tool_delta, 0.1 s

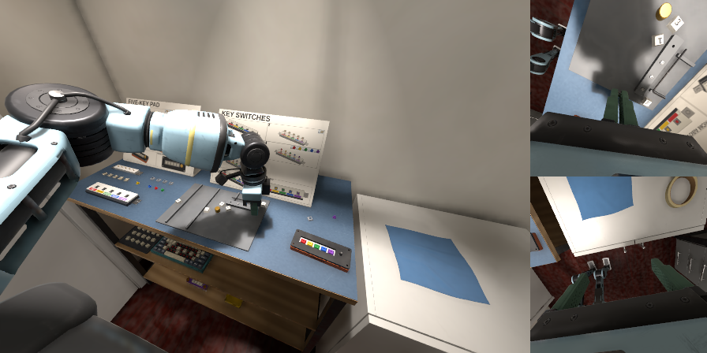R 454 269 80, 0 100 0, 95 0 -32, 110. L -32 410 376, -1 100 0, 5 0 100, 5. Base. Camera 468, 0 60 80, 100 0 0

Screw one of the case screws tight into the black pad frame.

R500500499500500500500 L459470498500499513495 B500500500
